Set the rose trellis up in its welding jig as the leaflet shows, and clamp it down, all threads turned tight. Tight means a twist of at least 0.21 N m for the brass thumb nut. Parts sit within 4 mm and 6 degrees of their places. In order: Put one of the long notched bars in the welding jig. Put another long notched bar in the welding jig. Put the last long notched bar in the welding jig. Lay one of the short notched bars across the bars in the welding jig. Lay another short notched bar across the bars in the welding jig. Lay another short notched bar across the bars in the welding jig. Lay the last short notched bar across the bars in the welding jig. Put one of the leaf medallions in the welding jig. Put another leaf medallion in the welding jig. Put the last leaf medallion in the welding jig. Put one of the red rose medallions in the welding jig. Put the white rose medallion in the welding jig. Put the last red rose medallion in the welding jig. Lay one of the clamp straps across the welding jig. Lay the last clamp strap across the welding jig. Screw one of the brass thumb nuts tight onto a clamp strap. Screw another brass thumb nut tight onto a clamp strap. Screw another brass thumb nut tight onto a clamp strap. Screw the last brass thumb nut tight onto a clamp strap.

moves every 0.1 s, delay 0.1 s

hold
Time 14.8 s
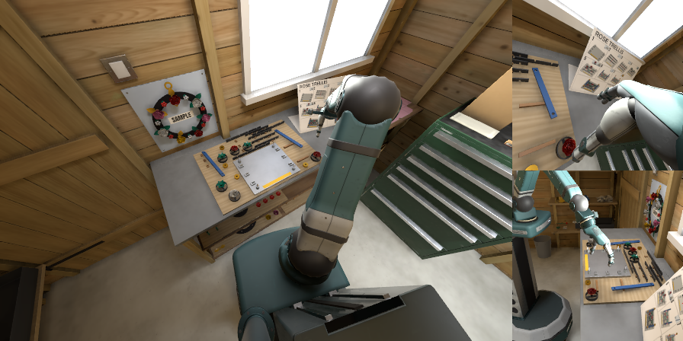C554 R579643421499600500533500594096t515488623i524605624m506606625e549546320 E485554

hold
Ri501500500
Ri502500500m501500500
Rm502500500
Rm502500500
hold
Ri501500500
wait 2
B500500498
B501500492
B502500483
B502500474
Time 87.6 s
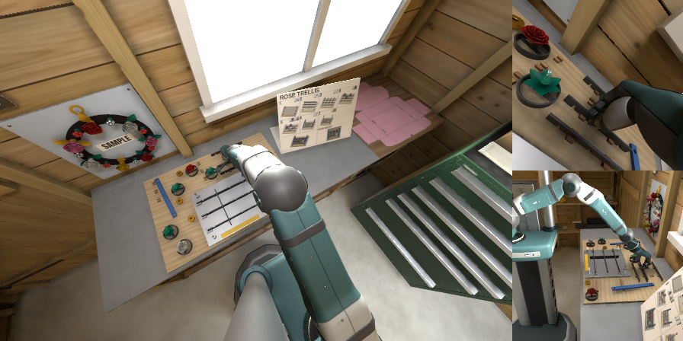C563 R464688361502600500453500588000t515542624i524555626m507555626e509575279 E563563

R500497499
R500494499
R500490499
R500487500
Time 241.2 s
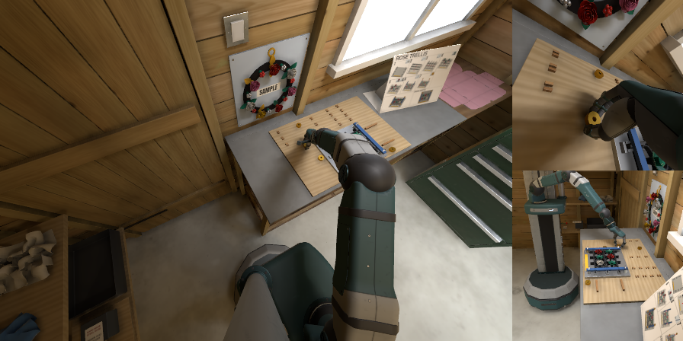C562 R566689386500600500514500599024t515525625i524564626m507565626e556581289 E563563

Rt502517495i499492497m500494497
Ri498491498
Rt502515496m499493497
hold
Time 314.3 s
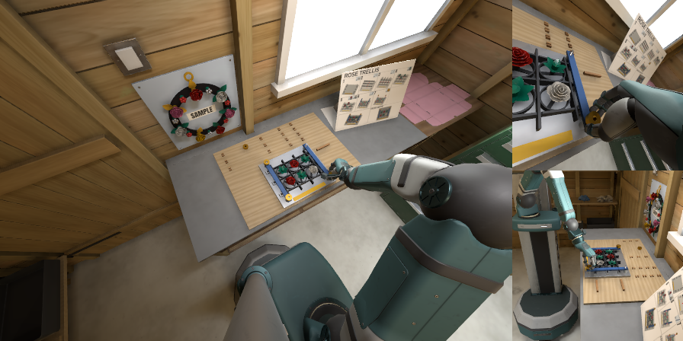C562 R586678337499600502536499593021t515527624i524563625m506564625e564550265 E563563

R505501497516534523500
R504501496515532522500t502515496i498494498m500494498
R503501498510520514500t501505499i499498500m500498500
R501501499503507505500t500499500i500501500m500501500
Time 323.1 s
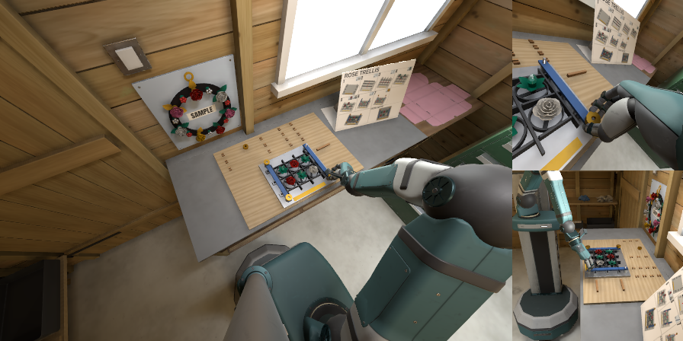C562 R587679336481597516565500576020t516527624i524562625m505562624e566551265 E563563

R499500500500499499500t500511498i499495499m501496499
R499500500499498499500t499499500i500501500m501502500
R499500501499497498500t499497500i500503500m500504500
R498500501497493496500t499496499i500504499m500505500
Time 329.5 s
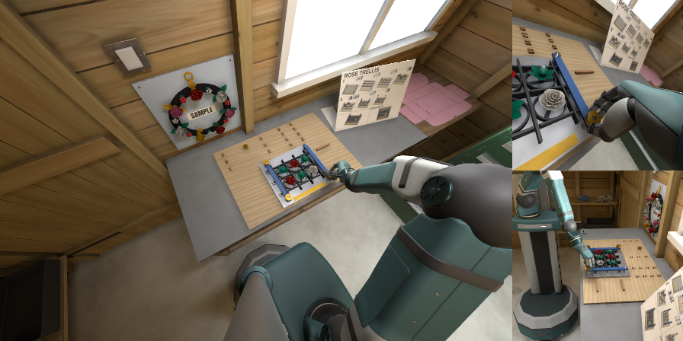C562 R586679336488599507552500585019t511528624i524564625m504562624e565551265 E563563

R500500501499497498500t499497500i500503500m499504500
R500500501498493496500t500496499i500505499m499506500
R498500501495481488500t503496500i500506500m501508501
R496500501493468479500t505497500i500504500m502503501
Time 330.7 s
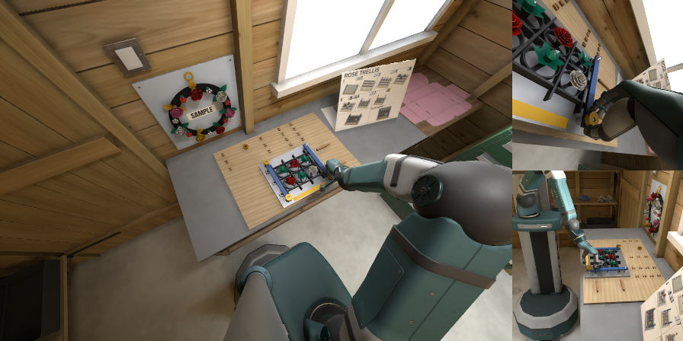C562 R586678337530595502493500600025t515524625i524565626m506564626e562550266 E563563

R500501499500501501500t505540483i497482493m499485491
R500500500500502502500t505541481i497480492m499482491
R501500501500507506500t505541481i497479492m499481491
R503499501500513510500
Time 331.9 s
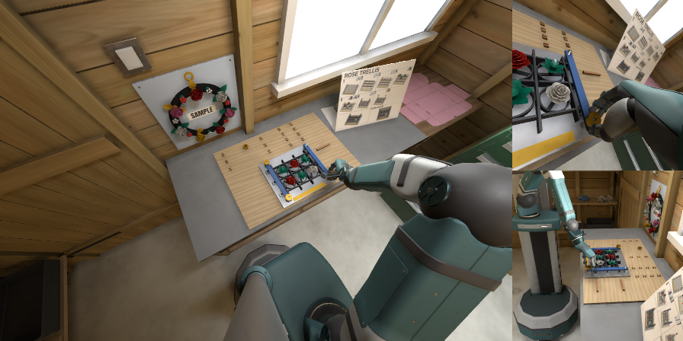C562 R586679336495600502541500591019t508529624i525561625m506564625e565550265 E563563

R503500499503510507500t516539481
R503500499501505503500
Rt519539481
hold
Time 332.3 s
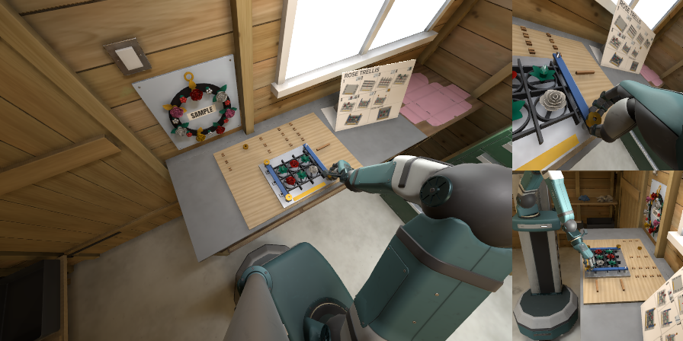C562 R586679336488599507552500585018t506530623i525561625m507564625e565550265 E563563

Rt515530489i496486494m499484493
R502500500500500500500t505511497i498495498m500494498
Rt499499500i500501500m500501500
Rt499497500i500503500m500503500
Rt500496500i500505500m500505500
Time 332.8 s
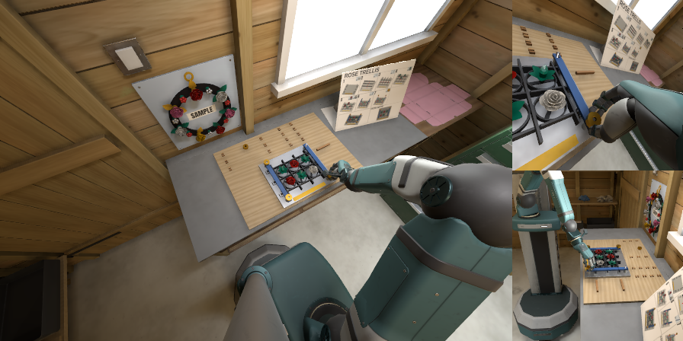C562 R586679337488599507552500585021t506528623i525562625m507565625e565551265 E563563

R501500499t505492500i500511500m500511500
Rt508493500i499510500m500506500
Rt507496501i499506500
Rt505500501i499501500
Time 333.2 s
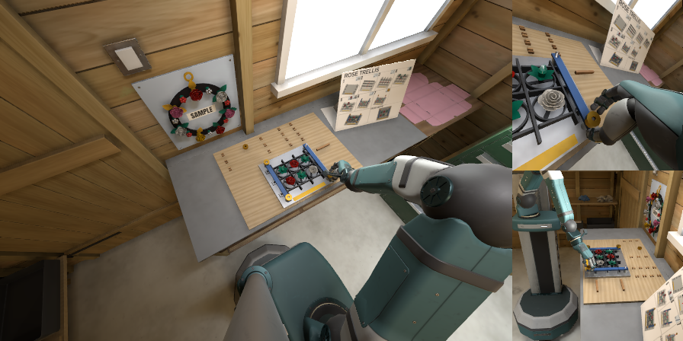C562 R586679336488599507552500585037t510521623i525572625m507574625e565551265 E563563

hold
hold
hold
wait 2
R500498500
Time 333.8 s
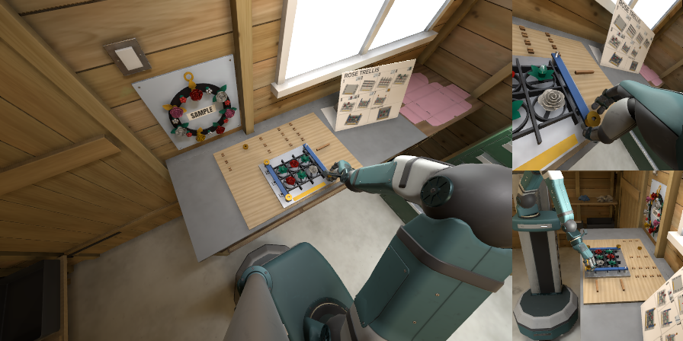C562 R586679336488599507552500585038t515520624i524573625m507573625e565550265 E563563

R498487501
R493477503500498500500t500497500i500503500m500502500
R478479509500494499500
R462488517500489498500
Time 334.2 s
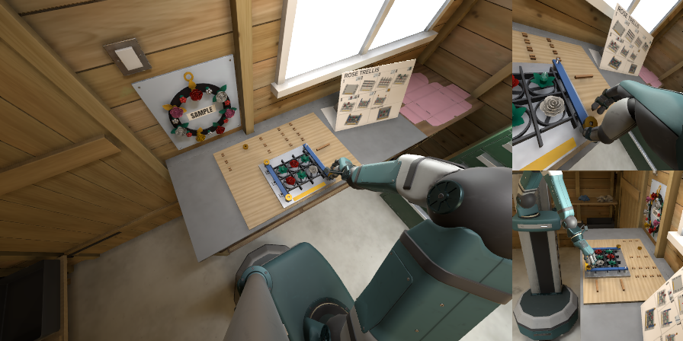C562 R584673337488599507551500586040t515519624i524574625m507574625e564548263 E563563

R453495522499486498500m500501500
R449498524499486498500
R448499524499486498500
R447500524500486498500
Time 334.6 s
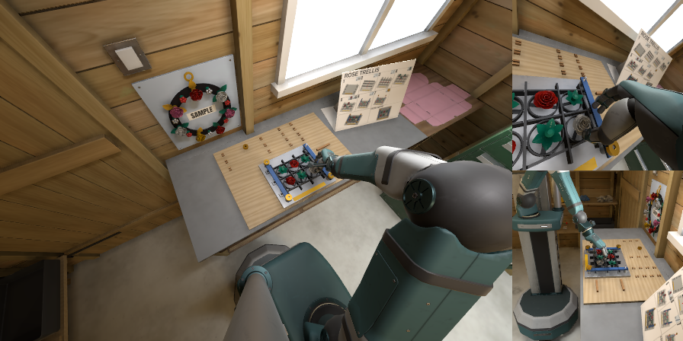C562 R566671346490599504533500594043t514518624i524576625m507575625e556547264 E563563

R447500523500487498500
R447500523500487499500
R447500523500487499500
R447500523500487498500
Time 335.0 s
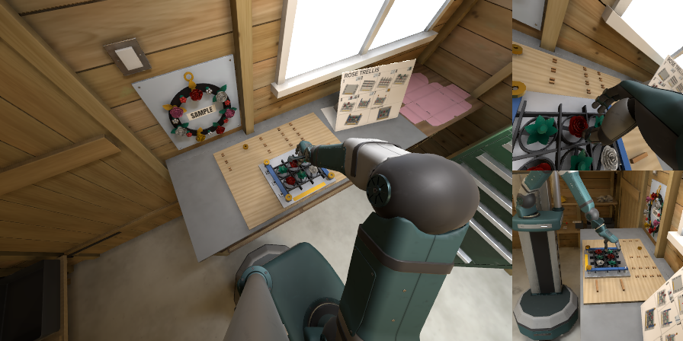C562 R545671356492600501514500599043t514518624i524576625m507576625e548550269 E563563

R447500523500488498500
R447499523500488498500
R448500522500489498500
R448500523501489499500
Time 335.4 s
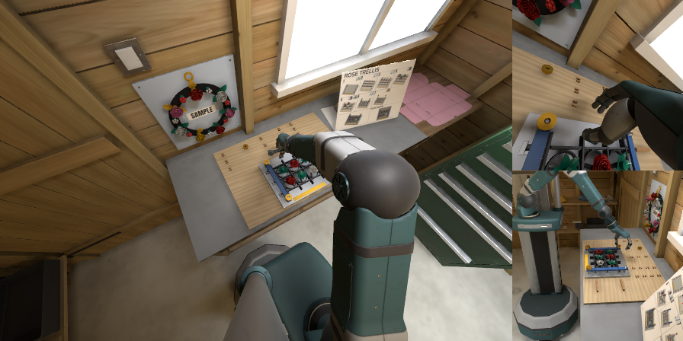C562 R524671365495600500496500600043t514518624i524576625m507576625e539556274 E563563

R448500523501489499500
R448499522501489498500
R448499522501490498500
R449500522501490498500
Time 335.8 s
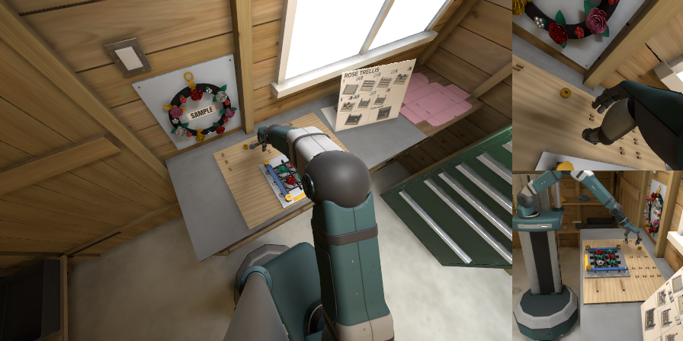C562 R504671375498600499481500598043t514518624i524576625m507576625e530563278 E563563

R453504520501491499500
R460509517501493499500
R475517510
R490521504
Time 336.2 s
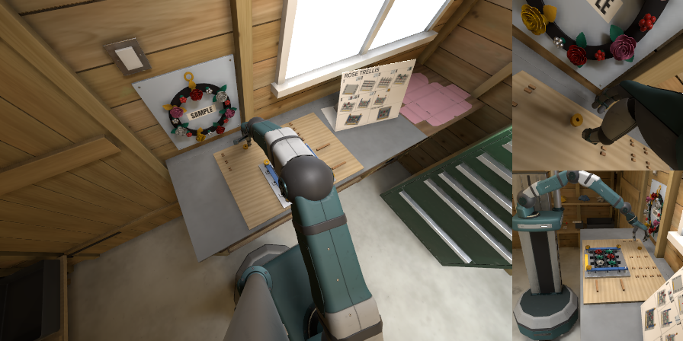C562 R486673383501600500470501595043t514518624i524576625m507576625e522575283 E563563

R498515500501500500500
hold
R500500499
R500500500500500500500
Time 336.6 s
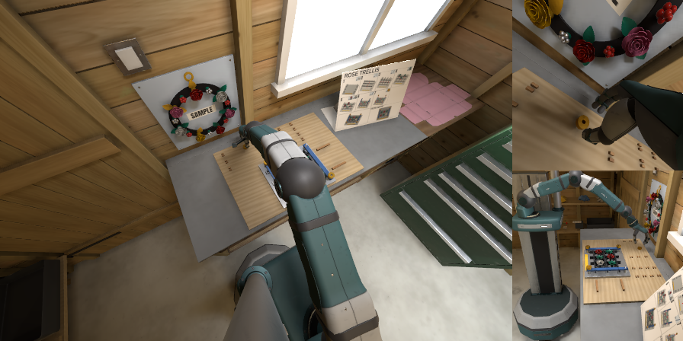C562 R485678383500600500469500595043t514518624i524576625m507576625e520580285 E563563

hold
hold
hold
R499507501
R498515502
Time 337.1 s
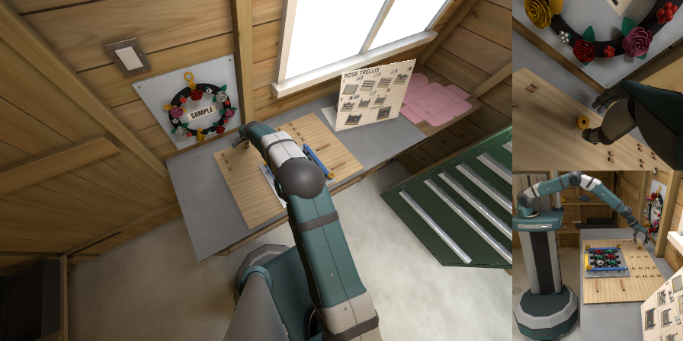C562 R485678384500600500469500595043t514518624i524576625m507576625e520580285 E563563

R499519502
R499517501
R500515500
R500513500
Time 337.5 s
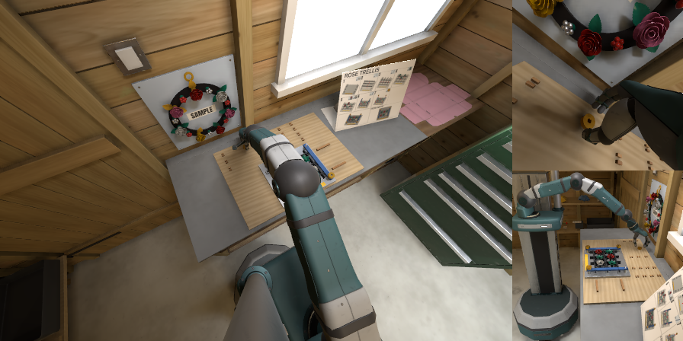C563 R484685384500600500469500595043t514518624i524576625m507576625e519585287 E563563

R501508500
hold
R500500499
Rt501506500i500495500m500496500
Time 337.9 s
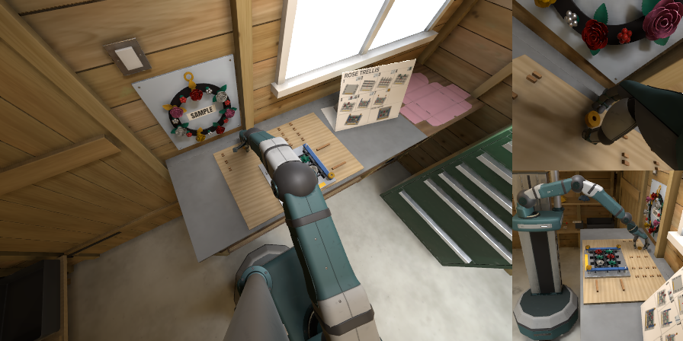C563 R484689384500600500469500595043t514518624i524576625m507576625e519588288 E563563

hold
Ri500495500m500496500
Rt500505500i500495500m500496500
Rt500504500i500495500m500496500
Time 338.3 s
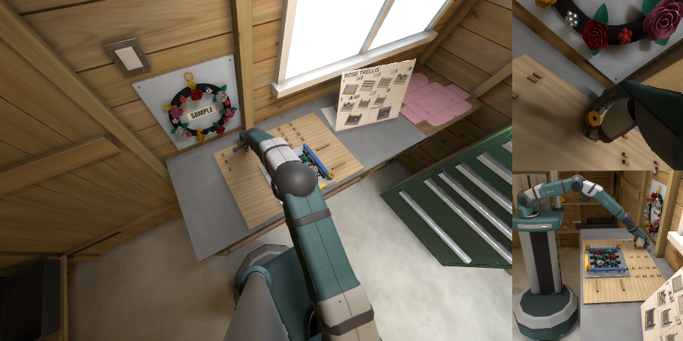C562 R484689384500600500469500595034t515523624i524571625m507572625e519588288 E563563

Rt500504500i500495500m500496500
Rt500505500i500495500m500496500
Rt499500500i500495500m500496500
Ri499500500m500498500
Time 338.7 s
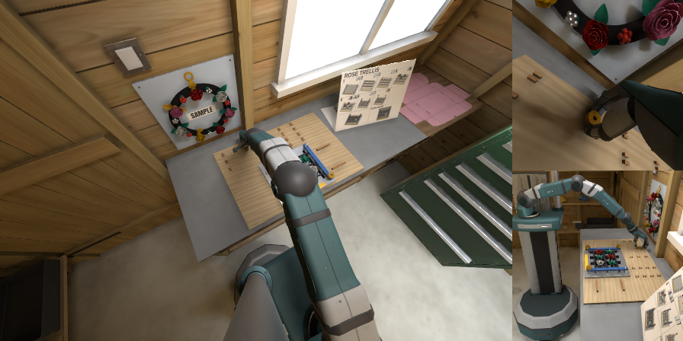C562 R484689384500600500469500595026t515526625i524566626m507567625e519588288 E563563

Rt501508498i499497499m500498499
Rt502517495i499494498m499495498
Rt503523493i499491497m499493497
Rt502520494m499492497
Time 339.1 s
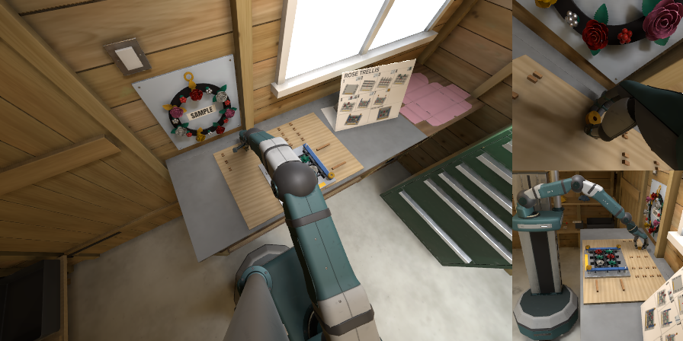C562 R484689384500600500469500595023t515527624i524565625m507566625e519588288 E563563

Ri498490497m500491497
hold
hold
hold
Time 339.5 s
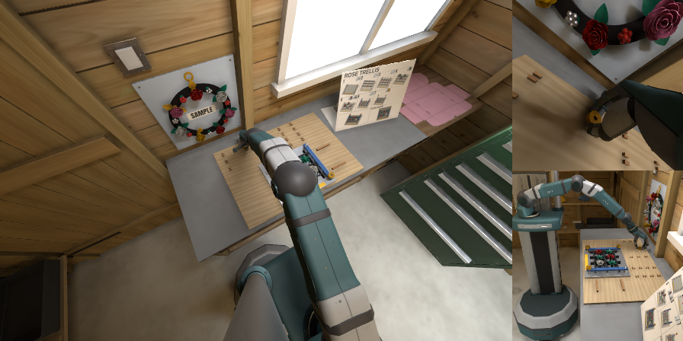C562 R484689384500600500469500595022t515529624i524565625m506566625e519588288 E563563

hold
R504488500
R510479499500501500500
R526478499500504500500
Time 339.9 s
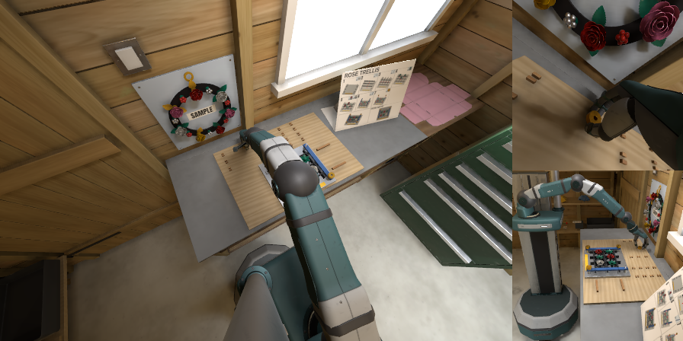C563 R485686384501600500469500595022t515529624i524565625m506566625e520586287 E563563

R542486498500506500500
R551490498500508500500
R553491497500508500500
R553491497500508500500
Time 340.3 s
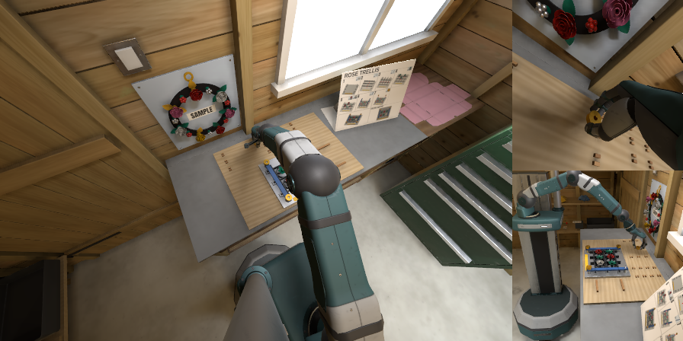C563 R502680383500600500478500598022t515529624i524565625m506566625e526577286 E563563

R553491498500508500500
R553491499500508500500
R554491498500508500500
R554491498500509500500
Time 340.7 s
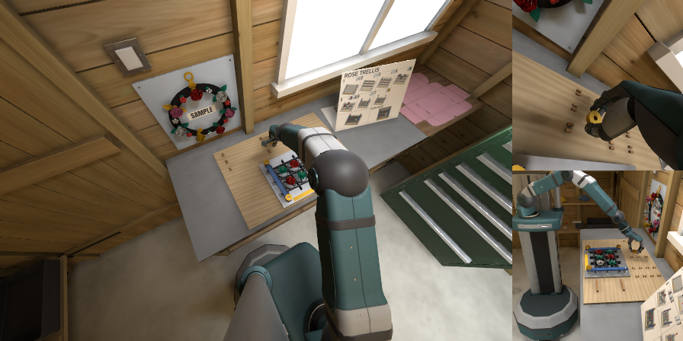C563 R523677383500600501490499599022t515529624i524565625m506566625e536571284 E563563

R554491497499509500500
R554491498500508500500
R554491497500508499500
R552491498500508500500
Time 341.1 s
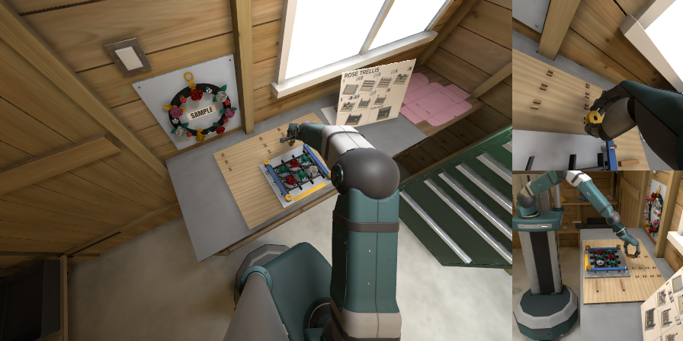C562 R545673381500600501502499600022t515529624i524565625m506566625e545567282 E563563

R547493498500508500500
R536498498500506500500
R525502499
R513503499500501499500
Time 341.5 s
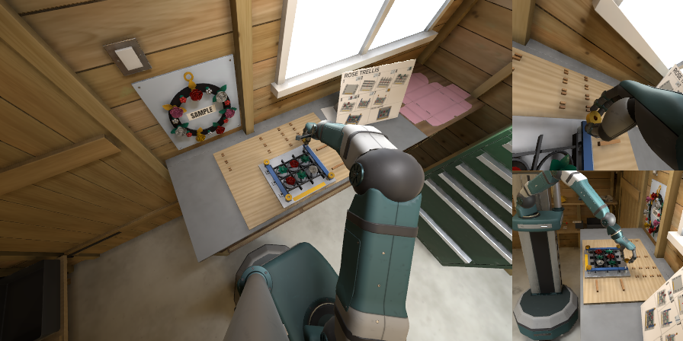C562 R561671381500600501512499599022t515529624i524565625m506566625e552566281 E563563

hold
hold
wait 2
R500500500
hold
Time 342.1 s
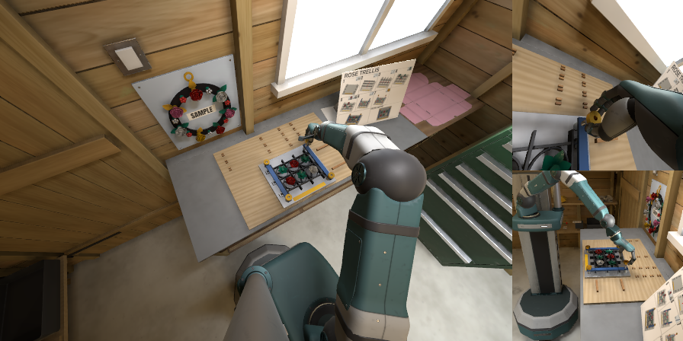C562 R563672381501600501512499599022t515529624i524565625m506566625e554566281 E563563

hold
R499505499
R498510499500499499500
R498511499t501518495m499490496
R499508500
R499507500
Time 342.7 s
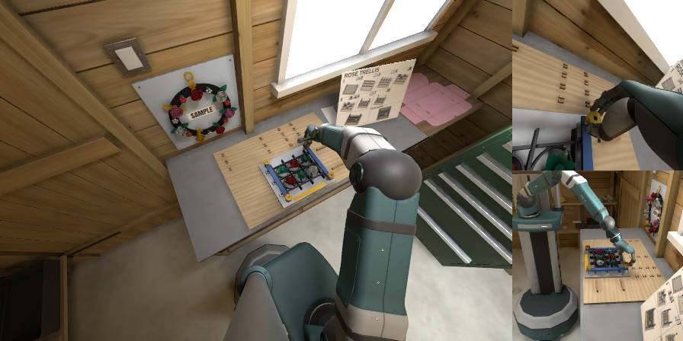C563 R563675380502600501511499599022t515529624i524565625m506566625e554568282 E563563

R500507500500500500500
R500505499
R500501499
hold
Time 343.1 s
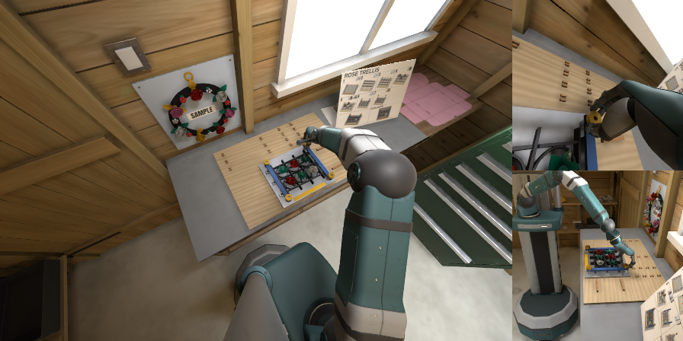C563 R563678380502600501511499599022t515528624i524565625m506566625e554570283 E563563

hold
hold
R503500500504515510500
R505500500508529521500
R506500499510536527500
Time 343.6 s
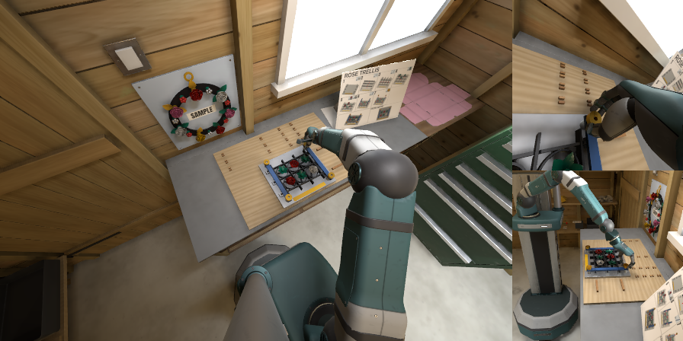C562 R563678381493600505524497597022t514528624i524564625m506566625e554569283 E563563

R506501498510534526500t501514496i499493498m500493497
R504501499507521517500t501505499i500498500m500498500
Rt500499500i500502500m500502501
R501501500499500500500t501498500i500504500m500504501
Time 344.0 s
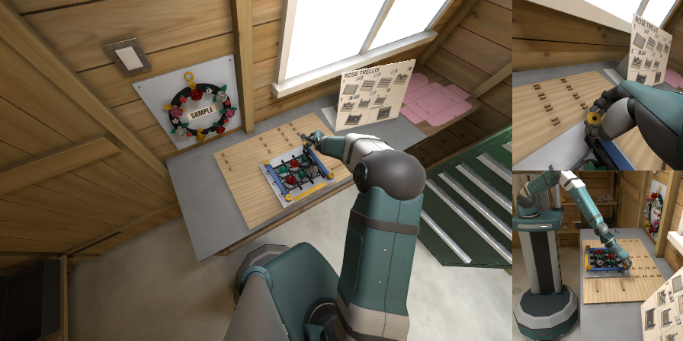C562 R564678381469592523559499581023t514526625i524564625m506565624e556568282 E563563

R500501501498497498500t501496500i500506500m500506500
R500500501497494495500t501492499i500510500m500509500
R498499503496491493500t501492499m500506500
R492497510493482488500t501495500i500505500m501504500
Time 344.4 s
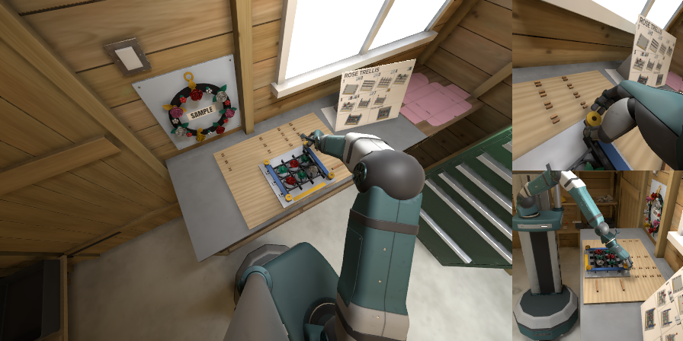C562 R564678381472594519554499584037t515520624i524572625m506573625e556569282 E563563

R487496519492474482500t500499500
R488496526493470479500
R493498528495472481500
R505499523497483488500t499502500
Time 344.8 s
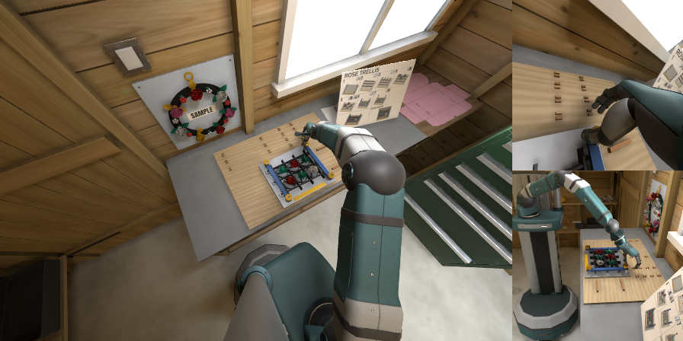C562 R560677389493600502521500598045t516515624i524575625m507575625e554574286 E563563

R517500514499495495500t498503500
R523500500500502499500t495503500
R522500489501504500500t495501500
R512500480t496499500
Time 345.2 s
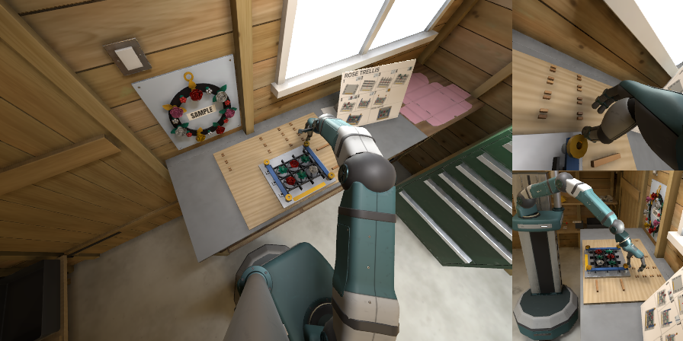C563 R567677392501600499513501599039t516521624i524575625m507575625e555580288 E563563

R501500476t498497500
R489500479500499500500t500496500
R481500487499498500500t502495501
R477500499499497500500t504495501
